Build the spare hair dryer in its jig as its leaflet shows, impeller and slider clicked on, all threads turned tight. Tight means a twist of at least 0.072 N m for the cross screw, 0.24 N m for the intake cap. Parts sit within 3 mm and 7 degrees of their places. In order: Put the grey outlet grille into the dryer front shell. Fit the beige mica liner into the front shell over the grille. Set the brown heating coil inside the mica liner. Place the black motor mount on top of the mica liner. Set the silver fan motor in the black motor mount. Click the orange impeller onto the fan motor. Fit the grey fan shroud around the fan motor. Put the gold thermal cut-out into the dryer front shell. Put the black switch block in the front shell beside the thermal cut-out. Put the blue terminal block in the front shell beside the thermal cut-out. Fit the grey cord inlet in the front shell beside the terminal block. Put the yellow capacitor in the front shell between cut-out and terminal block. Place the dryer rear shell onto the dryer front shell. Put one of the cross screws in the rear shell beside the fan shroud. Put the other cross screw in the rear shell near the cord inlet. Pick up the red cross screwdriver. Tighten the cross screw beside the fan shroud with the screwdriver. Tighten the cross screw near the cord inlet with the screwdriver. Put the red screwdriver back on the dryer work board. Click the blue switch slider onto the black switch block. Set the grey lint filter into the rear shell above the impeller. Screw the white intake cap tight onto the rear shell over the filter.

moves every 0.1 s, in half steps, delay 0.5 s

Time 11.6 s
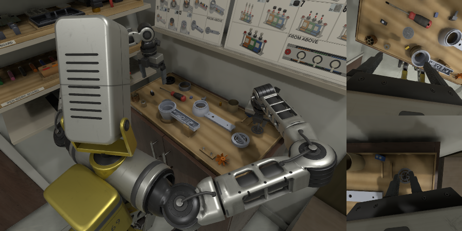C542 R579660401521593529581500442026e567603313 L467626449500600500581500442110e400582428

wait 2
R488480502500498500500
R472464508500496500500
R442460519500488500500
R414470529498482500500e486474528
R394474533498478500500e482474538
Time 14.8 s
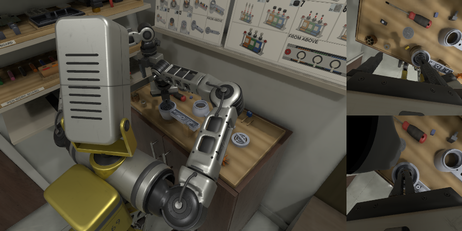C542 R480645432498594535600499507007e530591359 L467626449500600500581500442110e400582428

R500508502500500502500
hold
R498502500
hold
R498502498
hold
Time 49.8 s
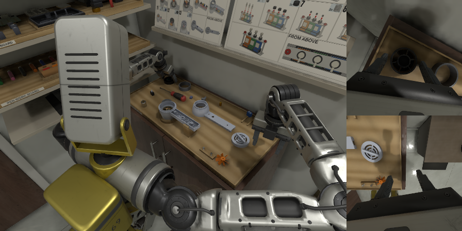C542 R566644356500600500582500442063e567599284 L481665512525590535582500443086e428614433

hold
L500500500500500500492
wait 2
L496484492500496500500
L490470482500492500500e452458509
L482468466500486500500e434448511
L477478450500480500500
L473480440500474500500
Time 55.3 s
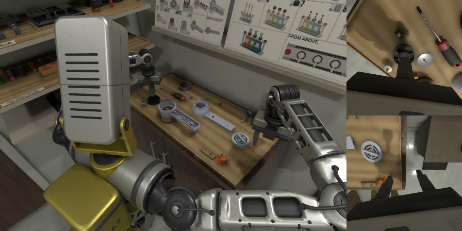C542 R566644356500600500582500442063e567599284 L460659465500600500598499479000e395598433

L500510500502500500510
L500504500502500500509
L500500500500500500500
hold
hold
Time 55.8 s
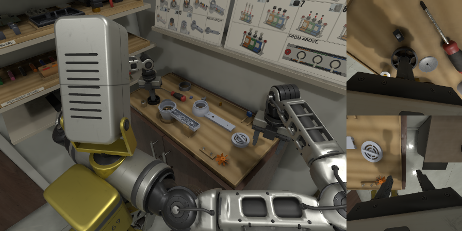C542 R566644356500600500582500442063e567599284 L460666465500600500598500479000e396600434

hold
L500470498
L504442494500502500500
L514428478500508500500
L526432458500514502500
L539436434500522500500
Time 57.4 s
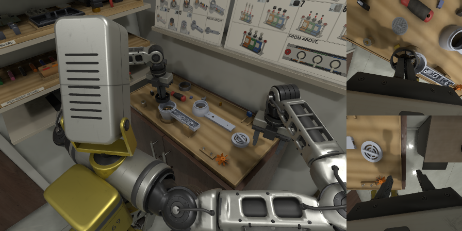C542 R566644356500600500582500442063e567599284 L477644436500600500585500448005e406587430

L500506500500502500500
hold
hold
hold
L500506500
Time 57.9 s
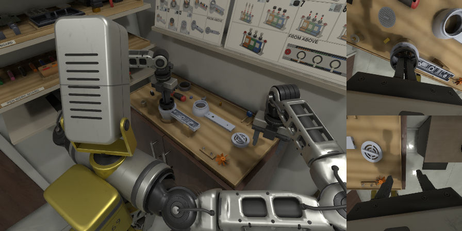C542 R566644356500600500582500442063e567599284 L481646431500600500582500443005e409588430

L500510500
L500510500
L500506500
hold
L498502502
hold
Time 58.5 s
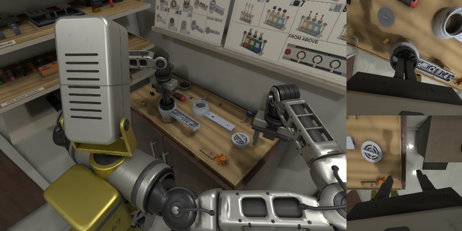C542 R566644356500600500582500442063e567599284 L480647430500600500582500442005e409588431

L500502500
hold
L502500498
L500500498
L500502500
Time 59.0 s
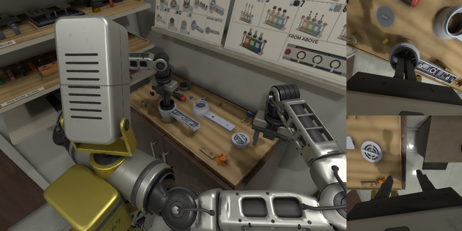C542 R566644356500600500582500442063e567599284 L480649431500600500582500442005e408589431

hold
hold
hold
L500512500
L500522500
L500522500
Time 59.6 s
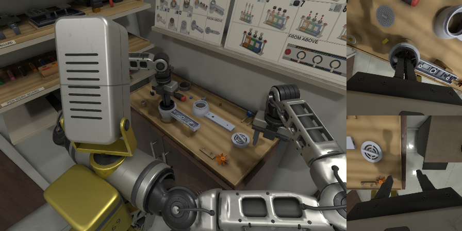C542 R566644356500600500582500442063e567599284 L480649430500600500582500442005e408589431

L500516500
L500510500
L500506500
Le500494498
hold
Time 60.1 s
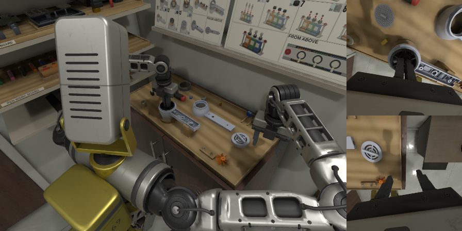C542 R566644356500600500582500442063e567599284 L480653431500600500582500442004e409591432

hold
hold
L500500500500500500495
hold
hold
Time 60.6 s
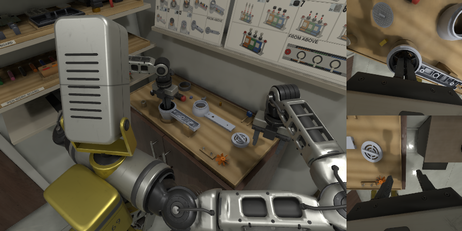C542 R566643356500600500582500442063e567599284 L480654431500600500582500442004e409590432

hold
R488506502500506500509 L498486500
R466516508500518500500 L498460502
R442528513500530500500 L488452510496504502540
R424536517500538500500 L472468524492510506540
R416540519500542500500 L454484541488516510540
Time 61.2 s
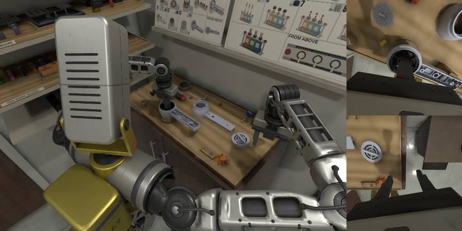C542 R566644356500600500582500442063e567599284 L480654431500600500582500442000e409590431

R412542519500544500500e500484540 L439494555484522514510e478512504
R420540517500542500500 L437500557484524514500e482512504
R432532515500536500500 L450502545488520512500
R450522511500526502500 L456510538490516512500
R470514506502516502500 L450522543490518514500
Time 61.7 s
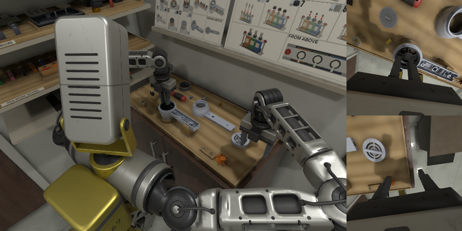C542 R553650359500600500566500425072e567599289 L476646434497600497579500438043e405590431

R482508504502510502500 L445532549488520514500
R490504502500506500500 L445534549488520514500
R496502502 L454528543492516512500
L470518528496510510500e506504502
L484510514498506506500
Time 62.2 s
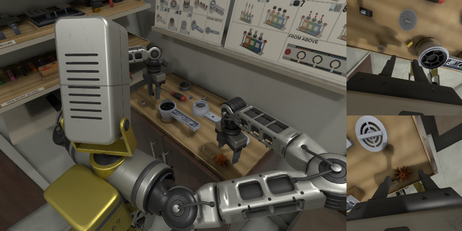C542 R535658362500600500539499408072e567595299 L462647447484598486566500425044e402594433

L492504508
hold
L498500502500500500500
L500500500
hold
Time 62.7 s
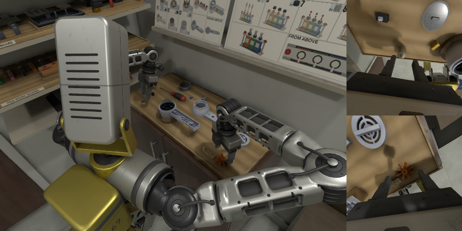C542 R533659363501600500536500407072e567595300 L450654457471594481555500416044e402597434

hold
L494522494
L488544490
L488544492
L492528496
L496516496
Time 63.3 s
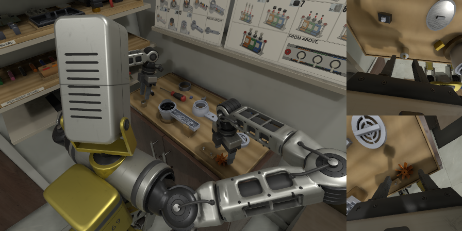C542 R533659363500600500536500407072e567595300 L449654458471594481554500416044e402598434

L498510498
L498504500
hold
L500500500500500500478
hold
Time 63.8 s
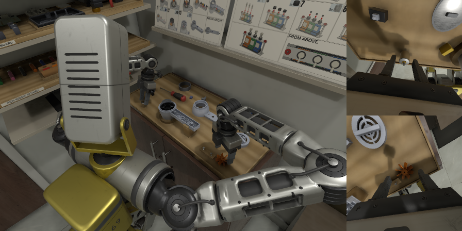C542 R533659363500600500536500407072e567595300 L447663456471594481554500416044e399601435

hold
hold
hold
L500500500500500500494
hold
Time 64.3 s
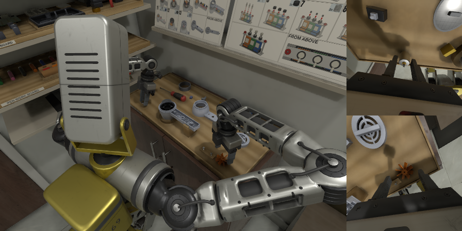C542 R533659363500600500536500407072e567595300 L447663456471594481554500416027e399601435

hold
L506482494500494500500
L516462486500486500500
L534450474500470500500e516474494
L548446463500456500500
L556444455500448500500
L557442451500446500500
L559446451498444500500
L563454451498442500500e520476492
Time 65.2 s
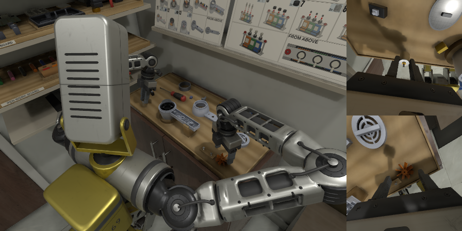C542 R533659363500600500536500407072e567595300 L450657453473594478563500423027e401599434

L565472451500440500500e518476492
L563484451500440500500e514484494
L554494459498448500500e510488494
L542500468500460500500
L528506480500472500500
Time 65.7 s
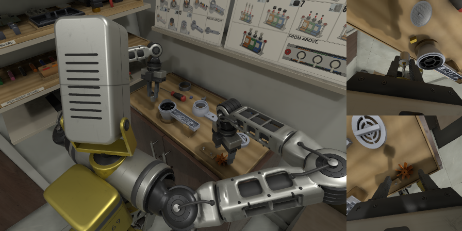C542 R533659363501600500536500407072e567595300 L466643441487594467593500463027e406592432

L518510488500484498500
L510512494500492498500
L504510498500496500500
L500508500
L500506500
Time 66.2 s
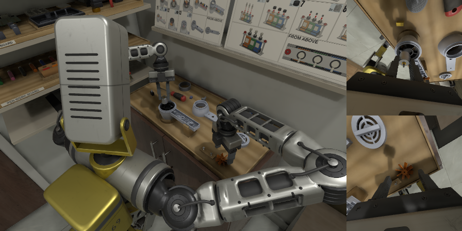C542 R533659363500600500536500407072e567595300 L479641431501594465600501505027e409589431

hold
hold
hold
L500508500
L500514500
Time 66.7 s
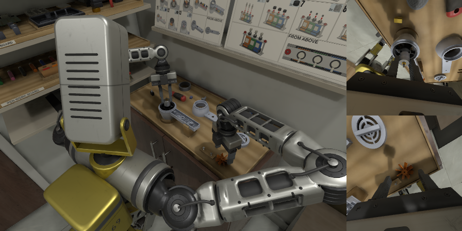C542 R533659363500600500536500407072e567595300 L481644430503594465600500509027e409590431

L500512500
L502506500
L500504500
hold
hold
L498500498
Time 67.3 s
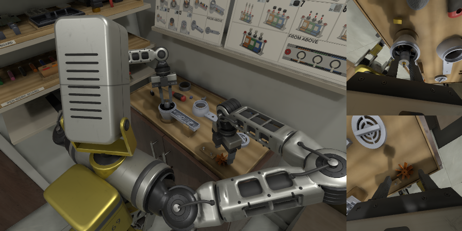C542 R533659363500600500536500407072e567595300 L481646430503594465600500509027e409591432

L500500498
hold
L502500500
L500502500
hold
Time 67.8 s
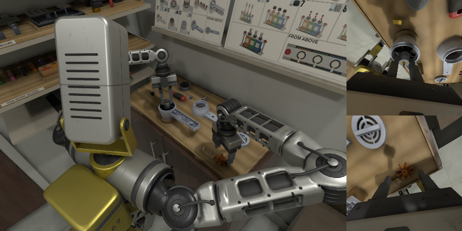C542 R533659363500600500536500407072e567595300 L480647430503594465600500509027e409591432

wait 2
L500508500
L500514500
L500514500
L500508500
hold
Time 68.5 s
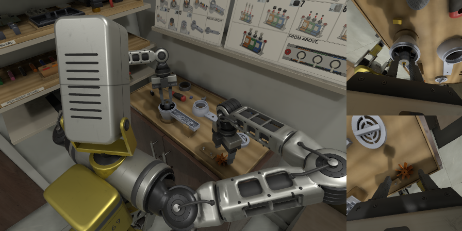C542 R533659363500600500536500407072e567595300 L481647430503594465600500509027e409591432

hold
hold
L500500500500500500511
hold
hold
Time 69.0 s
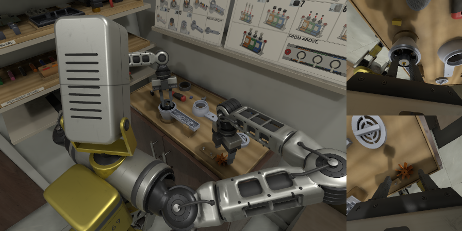C542 R533659363500600500536500407072e567595300 L481650430503594465600500509027e409592432

hold
R500512500 L500486500
R500532498 L500462500
R500540498 L496450504502500500500
R500534498 L486460510504498500500e488476492
R500522500 L466474526510496502500
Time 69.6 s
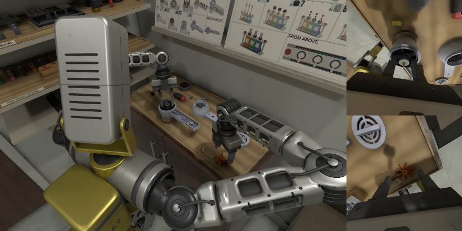C542 R533659363500600500536500407072e567595300 L481650430503594465600500509038e409592432

R500512500 L442484545516496502500
R500506500500500500475 L425488559522494502500
L413490567526494504500e428492489
L411490569526494504500e428494485
L411488569526492504500e432500485
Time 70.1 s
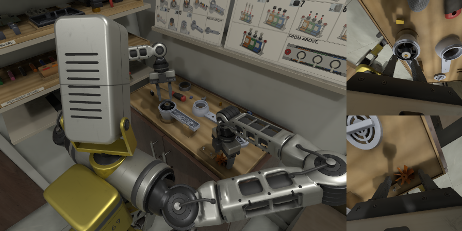C542 R534667363500600500536500407072e568598301 L477640433503595469599500510038e406588431

L421490563524492504500e442504487
L439492547518494504500
R500500500500500500490 L462496528512498504500
L484498512
hold
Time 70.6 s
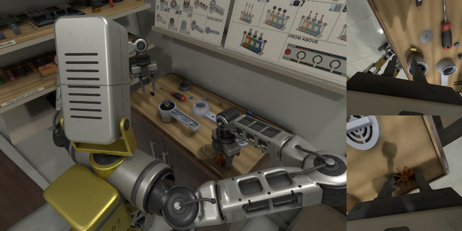C542 R534668363500600500536500407054e568599301 L455637450502600491599499516038e387587428

L500500500
hold
hold
hold
R498474504
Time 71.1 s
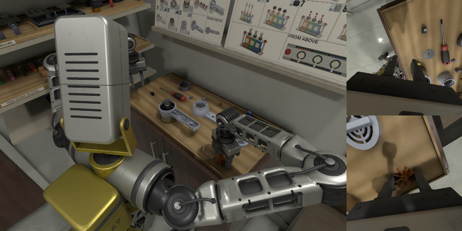C542 R533668363500600500536500407054e568599301 L446636457500600500598500518038e381588426

R494448510
R480440526500494500500
R464446544500488500500e483460550
R449448565500484500500e473456576
R441446577500480500500e465458588
R443456573500482502500
R449468565500484502500
R447478569500482500500
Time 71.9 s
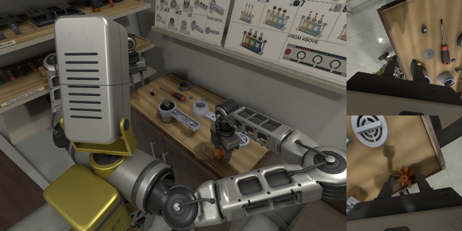C542 R531658367500600500538500408054e566593306 L446636457500600500598500518038e381588426

R439482579502480500500
R433484587502478500500e441492587
R431484591500476500500e431494587
R429484593500476500500e423502585
R427484591502478500500e417508579
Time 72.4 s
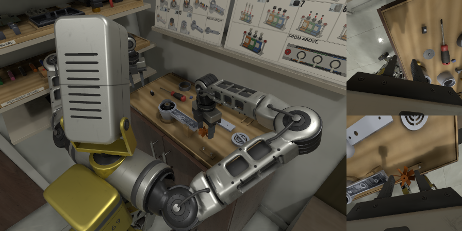C542 R516647385500600499553499415054e556585329 L446636457500600500598500518038e381588426

R429486589502478500500e411514573
R433486587502478500500e407518565
R445492573502482500500e417518551
R461498554502486500500
R474500536502490500500
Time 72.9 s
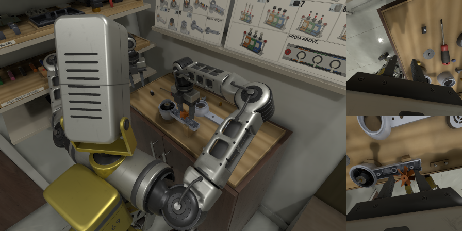C542 R498642409500600499569499428054e536585352 L446636457500600500598500518038e381588426

R484500524502494500500
R490502516
R496504510500498500500
R498506504
hold
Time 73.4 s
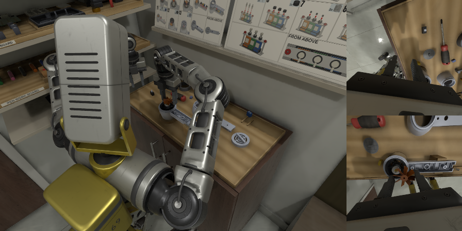C542 R483640427500600499580499441054e516590365 L446636457500600500598500518038e381588426

R500502500
hold
hold
R500508500
R500516498
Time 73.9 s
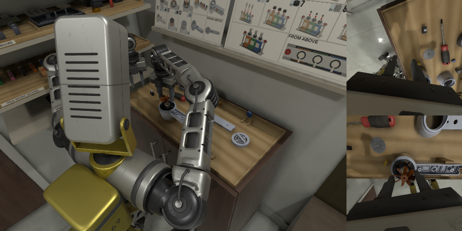C542 R481641430500600500582500443054e513591366 L446636457500600500598500518038e381588426

R500516500
R502508500
R500504500
hold
R498502500
hold
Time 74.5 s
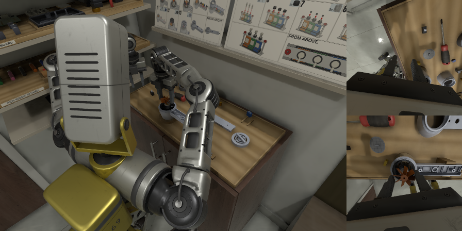C542 R481643430500600500582500443054e514592366 L446636457500600500598500518038e381588426

hold
R502502498
hold
R500502500
hold
hold
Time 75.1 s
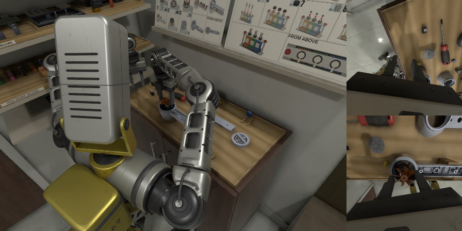C542 R480644430500600500582500443054e514592366 L446636457500600500598500518038e381588426

hold
R500508500
R500516500
R500518500
R500514500
R500518500500500500500
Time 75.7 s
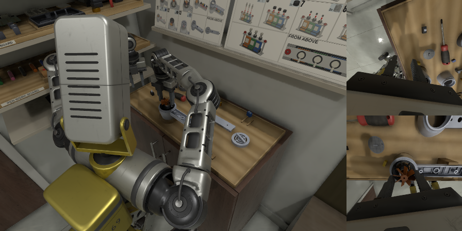C542 R481644430500600500582500443054e514593366 L446636457500600500598500518038e381588426

R500522500
R500524500
R500524500
R500524500
R500522500
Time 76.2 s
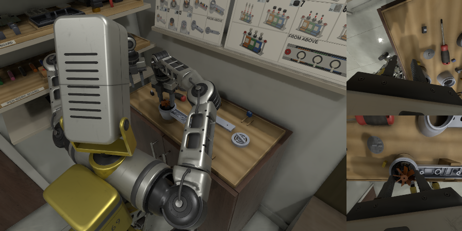C542 R480646430500600501582500442054e515593366 L446636457500600500598500518038e381588426

R500516500
R500510500
R500504500
R500500500
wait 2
R500500500500500500514
hold
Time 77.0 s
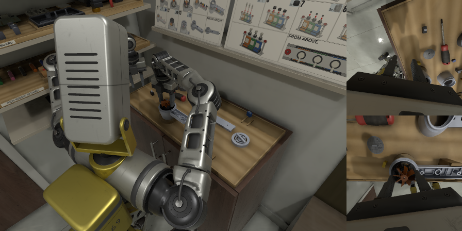C542 R480646430500600500582500442054e515594366 L446636457500600500598500518038e381588426

hold
hold
R502488500
R504464500
R514456500502500500461 L514506508502504500540
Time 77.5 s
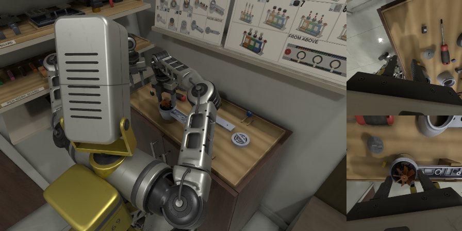C542 R480646430500600500582500443068e515594366 L446636457500600500598500518038e381588426

R532474496 L536514522506514500540
R562492493504500498500 L560522537512526502540
R592502491506500496500 L579530547516534502540
R610510489508500494500 L589534551518538500540e586502517
R618522487508500494500e578498457 L593534555518538498518e586508513
R620532485508500494500 L595534555518538498500e584518511
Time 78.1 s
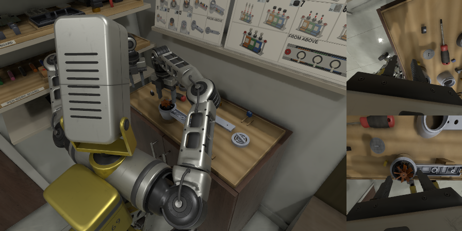C542 R483640430500600501582500442038e516591365 L448637458500600501599499516038e384588427

R618536487508500494500 L595534555518538496500e582526509
R616540487508500494500 L597534555518538494500e582532505
R616542487508500494500 L595532555518538492500e580536501
R610544487508502494500 L589530551516536492500e576540497
R600544489506502494500 L578526543514532494500e570540491
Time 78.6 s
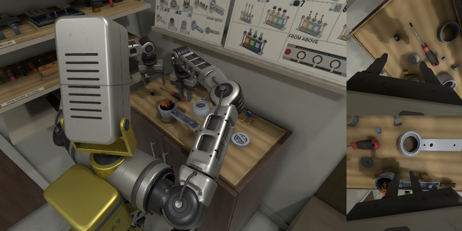C542 R509643427504600507582501443029e536590355 L470645471502599515599500484086e406590431

R578540497506500496500 L558520533512524494500
R548528509504500496500 L538514522508516494500
R520520530504500496500 L520506514504508496500
R499516560506500496500 L512504506502504498500
R491514568504500496500 L506502504
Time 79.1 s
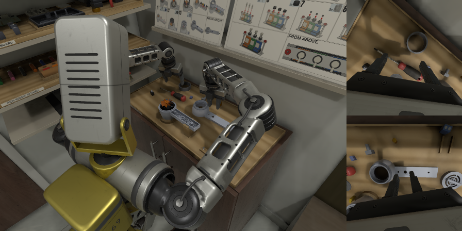C542 R540654424510598515582501442029e550596344 L494653485514595526588500452086e427600431

R491506558504500496500
R492500544
R494500536504500498500
R494500532
R496498528502500498500
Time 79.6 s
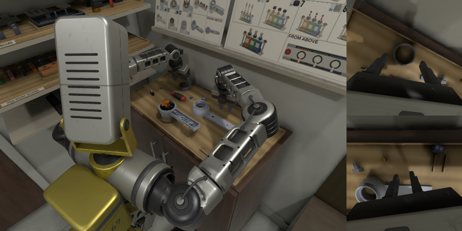C542 R548661432513597519582500442029e546602351 L502656489520594529582500443086e433604430

R498496522502500498500
R498496514
hold
hold
hold
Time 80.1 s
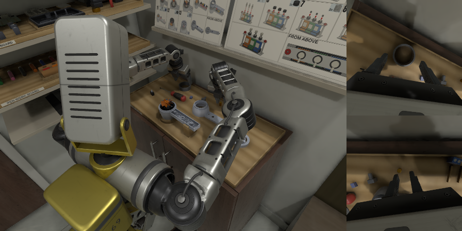C542 R546661443515597521582500442029e537605360 L502656489520594529582500443086e433604430

L506522506
L510544514
L510546512
L506530508
L502516506
